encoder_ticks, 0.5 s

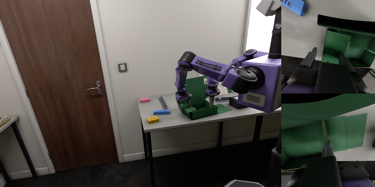R joints 96 24 61 98 -68 -74 107, 464 -63 74, 1 1 -100, -24 -97 -1, 0. L joints 115 24 30 89 -29 -50 27, 529 176 87, -4 -18 -98, -24 -95 19, 73. Torso joints 823. Base. Camera -370 1048 695, 83 -44 -35, -50 -86 -10
3139,2321,2743,3163,1277,1211,3265,0,3356,2325,2391,3059,1718,1481,2356,73,823,0,0,2048

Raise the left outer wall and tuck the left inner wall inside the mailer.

3122,2314,2734,3147,1264,1219,3259,0,3327,2308,2424,3054,1748,1503,2345,59,822,0,0,2048
